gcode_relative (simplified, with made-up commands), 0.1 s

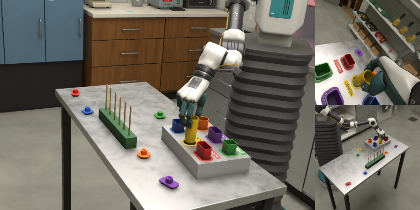R 659 -244 126, 2 0 -100, 91 -42 1, 31, tips 15 23 124, 24 69 125, 7 69 125, -10 43 56, -22 42 51. Base. Camera 1864 -107 641, -91 -19 -36, -23 97 7

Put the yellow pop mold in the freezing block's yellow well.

G91 G1 X0.0 Y-0.1 Z-10.1 A-0.1 B0.2 C0.0 S16.6
